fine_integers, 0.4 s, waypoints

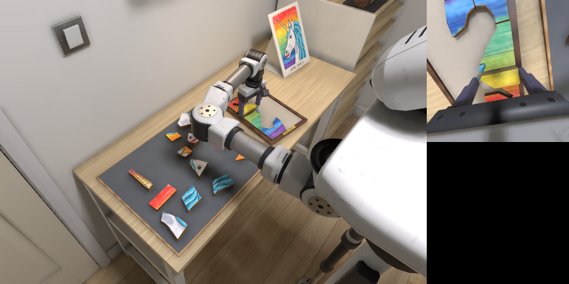R 691 -316 46, 0 0 -100, 14 99 0, 86. Base. Camera 188 458 842, 45 -49 -74, -74 -67 0
69098,-31628,4624,2213,31330,75,8621,0,0,0

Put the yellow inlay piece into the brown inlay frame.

69062,-31774,4445,2207,31321,42,7622,33,35,-3
